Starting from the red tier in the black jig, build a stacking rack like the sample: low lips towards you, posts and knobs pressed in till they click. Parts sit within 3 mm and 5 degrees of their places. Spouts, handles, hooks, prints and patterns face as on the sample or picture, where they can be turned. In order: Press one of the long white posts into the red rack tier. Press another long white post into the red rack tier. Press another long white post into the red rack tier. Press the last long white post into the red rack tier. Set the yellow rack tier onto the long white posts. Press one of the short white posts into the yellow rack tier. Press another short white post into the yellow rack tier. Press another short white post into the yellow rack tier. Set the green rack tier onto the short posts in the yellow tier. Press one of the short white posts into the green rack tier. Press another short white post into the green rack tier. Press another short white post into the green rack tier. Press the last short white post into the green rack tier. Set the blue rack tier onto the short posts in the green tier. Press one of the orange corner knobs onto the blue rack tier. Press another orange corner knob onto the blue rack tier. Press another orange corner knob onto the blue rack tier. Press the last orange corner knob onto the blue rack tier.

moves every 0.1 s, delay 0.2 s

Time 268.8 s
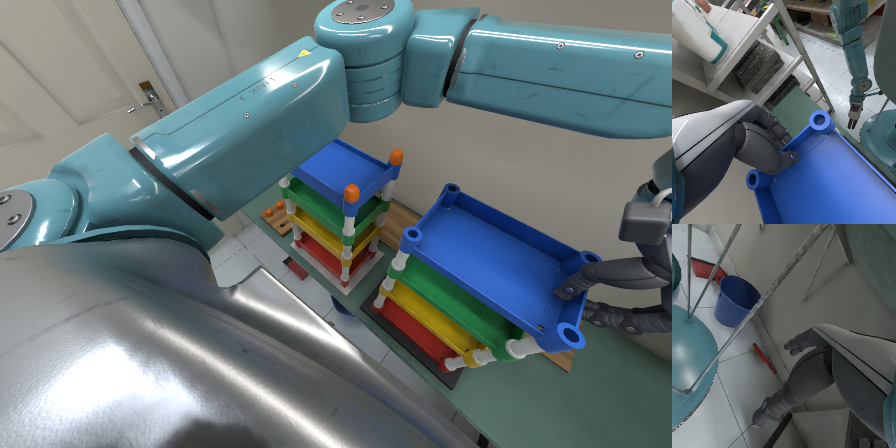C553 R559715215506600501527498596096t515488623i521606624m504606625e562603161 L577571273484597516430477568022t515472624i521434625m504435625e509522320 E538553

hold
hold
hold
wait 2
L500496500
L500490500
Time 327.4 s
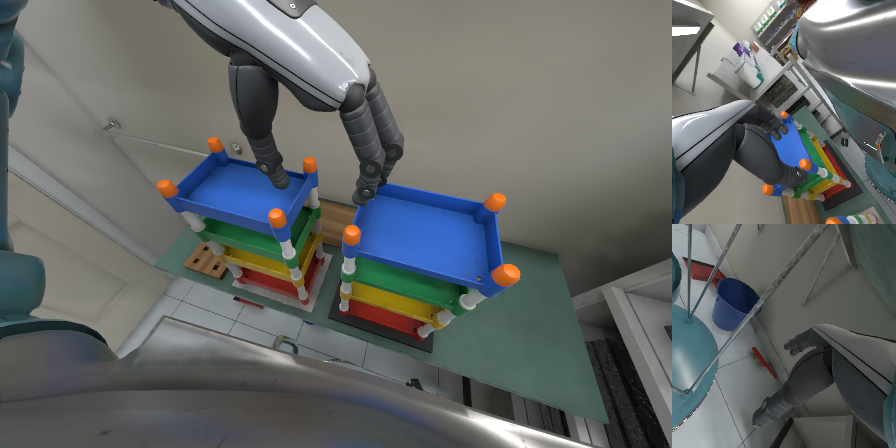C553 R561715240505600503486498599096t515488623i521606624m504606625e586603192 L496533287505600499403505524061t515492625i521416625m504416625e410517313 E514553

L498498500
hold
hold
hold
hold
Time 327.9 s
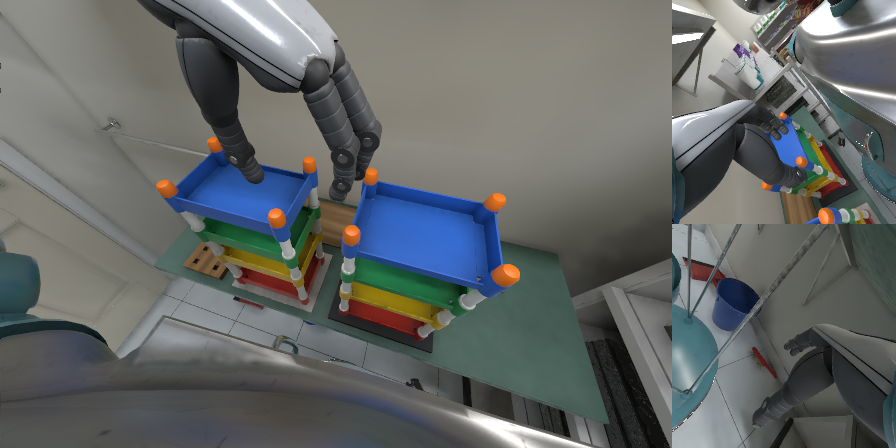C553 R561715240505600503486498599096t515488623i521606624m504606625e586603192 L493531286505600499403505524061t515492625i521416625m504416625e406517310 E514553

hold
hold
hold
hold
hold
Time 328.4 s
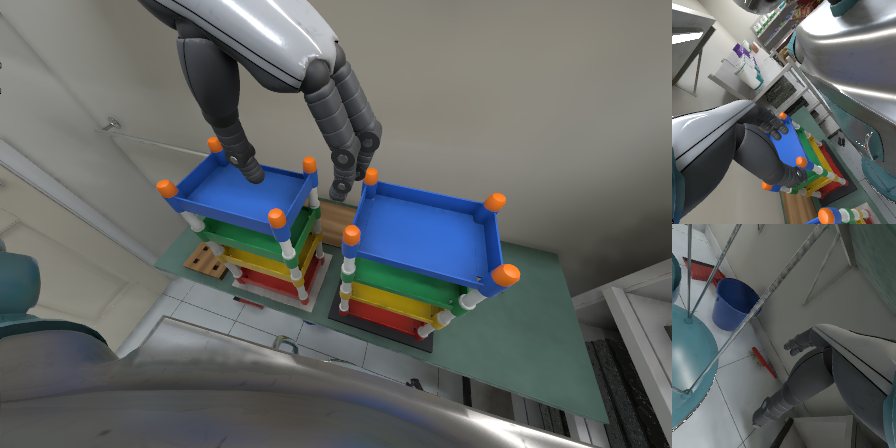C553 R561715240505600503486498599096t515488623i521606624m504606625e586603192 L493531286505600499403505524061t515492625i521416625m504416625e406517310 E514553

done
